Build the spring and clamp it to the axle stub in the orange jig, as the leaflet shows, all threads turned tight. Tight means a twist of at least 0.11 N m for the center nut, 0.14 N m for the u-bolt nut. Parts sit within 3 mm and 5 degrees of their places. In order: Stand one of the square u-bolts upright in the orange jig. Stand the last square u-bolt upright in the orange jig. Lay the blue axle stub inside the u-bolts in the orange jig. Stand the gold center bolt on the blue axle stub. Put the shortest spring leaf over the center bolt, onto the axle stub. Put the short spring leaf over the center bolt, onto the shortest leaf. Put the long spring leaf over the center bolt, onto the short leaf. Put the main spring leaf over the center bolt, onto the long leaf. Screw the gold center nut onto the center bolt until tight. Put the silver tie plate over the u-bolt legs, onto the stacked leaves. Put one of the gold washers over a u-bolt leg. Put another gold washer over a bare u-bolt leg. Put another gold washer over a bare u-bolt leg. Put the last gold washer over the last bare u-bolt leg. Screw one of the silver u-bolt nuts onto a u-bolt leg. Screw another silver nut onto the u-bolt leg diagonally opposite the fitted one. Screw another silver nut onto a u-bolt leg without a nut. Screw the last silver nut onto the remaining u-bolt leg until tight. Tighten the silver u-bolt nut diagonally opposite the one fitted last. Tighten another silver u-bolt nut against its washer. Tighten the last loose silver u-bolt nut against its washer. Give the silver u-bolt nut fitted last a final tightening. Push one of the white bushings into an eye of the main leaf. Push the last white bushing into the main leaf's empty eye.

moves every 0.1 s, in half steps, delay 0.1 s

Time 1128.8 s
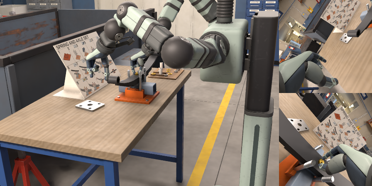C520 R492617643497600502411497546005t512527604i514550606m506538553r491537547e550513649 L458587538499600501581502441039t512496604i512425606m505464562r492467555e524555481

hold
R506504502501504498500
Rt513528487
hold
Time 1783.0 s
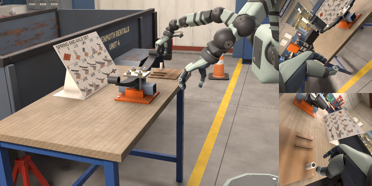C520 R527624757498600497410497457019t512517604i512561605m506537562r492534555e608562731 L543598531499600500594501466040t537478603i517425605m506425607r489426602e615513549

hold
hold
hold
hold
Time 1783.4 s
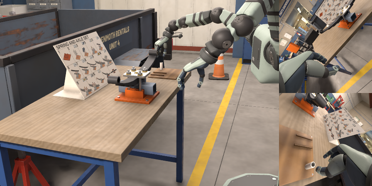C520 R527625758498600497410497457019t512517604i512561605m506537562r492534555e608562731 L542598532499600500594501466040t537478603i517425605m506425607r489426602e614513549

R505510496t500501500
R508520495t501503500i501498500
R509522497t501508499i501493499m500500499r500500499
R507516497t500501500i500499500m500500501r500500501
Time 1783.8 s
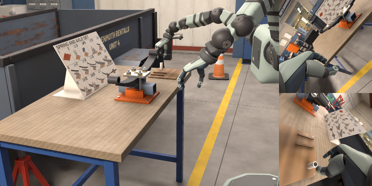C520 R528627757498600497410497457019t512518604i512561605m506537562r492534555e608563732 L542598531499600500594501466040t537478603i517425605m506425607r489426602e614513549

R504508498t500498500
R501502498502498501500r500500501
hold
R502498497500500500500
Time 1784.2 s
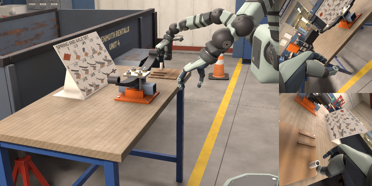C520 R528630757498600497410497456017t513518604i513560605m506536563r492534556e609564732 L542598532499600500594501466040t537478603i517425605m506425607r489426602e614513549

hold
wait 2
R502508497
R504518498
R504524498
